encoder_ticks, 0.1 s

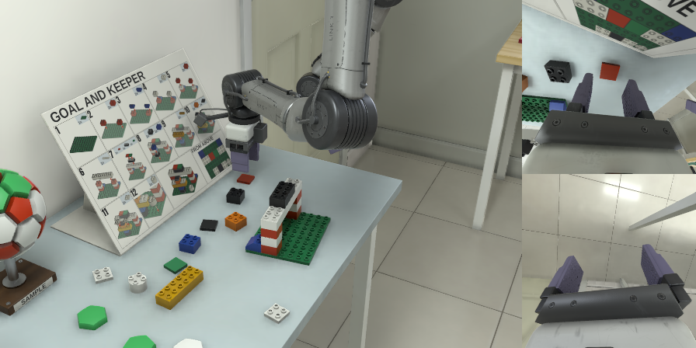R joints -48 1 3 87 25 -66 1, -101 -195 684, -37 36 -85, 37 90 22, 94. L joints 5 25 -70 108 13 -86 38, 199 66 803, 0 1 -100, -53 -85 0, 48. Torso joints 522. Base. Camera 393 1302 1492, -16 -85 -50, -98 19 -1
1506,2054,2082,3033,2334,1300,2061,94,2108,2332,1254,3272,2201,1068,2480,48,522,0,0,2048

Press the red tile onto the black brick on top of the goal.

1506,2054,2082,3032,2334,1300,2061,94,2107,2331,1254,3262,2200,1080,2478,48,522,0,0,2048
